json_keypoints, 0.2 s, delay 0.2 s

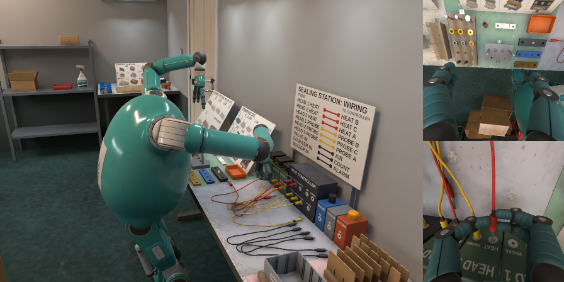R 507 -40 40, 5 -21 -98, -7 97 -21, 6, tips 0 -12 129, 12 11 131, -12 11 130. L 300 360 337, 0 0 -100, 0 -100 0, 126, tips 0 75 145, 12 -74 147, -12 -74 147. Base. Camera -164 -1268 733, 29 89 -34, 95 -31 1
{"right": {"points": [501.5, -14.7, 157.2, 507.9, -52.2, 42.7, 506.0, -27.0, 37.2], "thumb": [0.0, -12.4, 128.8], "index": [11.5, 10.5, 130.8], "middle": [-11.5, 10.6, 130.4]}, "left": {"points": [300.0, 360.3, 456.7, 300.1, 287.0, 336.8, 299.8, 433.1, 336.5], "thumb": [0.0, 75.1, 145.4], "index": [11.5, -74.0, 146.6], "middle": [-11.5, -74.0, 146.6]}, "base": [0.0, 0.0, 0.000]}

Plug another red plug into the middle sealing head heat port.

{"right": {"points": [511.8, -14.5, 157.9, 518.2, -49.4, 42.8, 516.8, -29.9, 38.6], "thumb": [0.0, 4.2, 117.4], "index": [11.5, -3.3, 122.3], "middle": [-11.5, -4.5, 122.0]}, "left": {"points": [300.1, 360.5, 456.4, 300.2, 287.2, 336.6, 299.9, 433.3, 336.2]}, "base": [0.3, 0.0, 0.000]}
